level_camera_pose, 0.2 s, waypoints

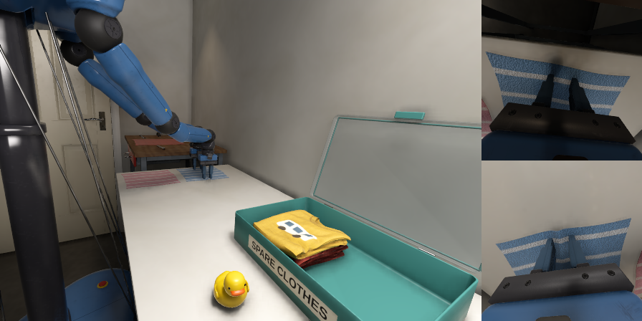R -164 375 1204, 0 100 0, -90 0 -43, 28. L -248 375 1377, 0 100 1, 90 -1 44, 32. Base. Camera 1169, 1 22 97, 100 -6 0
R459594551500600500410500457028 L438594594500600501590499544032 B500500500

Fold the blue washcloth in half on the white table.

R459595551500600500410500457025 L438595594500600501590500544025 B500499500
